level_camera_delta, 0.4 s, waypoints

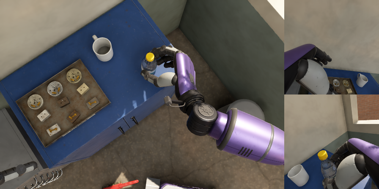R 38 1044 317, -70 64 32, 41 -1 91, 53, tips 26 41 217, 37 120 219, 7 121 220, -22 115 213, -48 119 191. L -409 841 -2, 55 60 58, 71 3 -70, 168, tips 26 18 216, 37 -182 218, 7 -183 219, -22 -184 213, -49 -181 180. Camera 2060, 0 98 18, 100 0 0

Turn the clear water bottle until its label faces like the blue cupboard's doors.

R499501500499531500485t502512498i500493499m500495499r500500500l500500500 L500499500500500500500
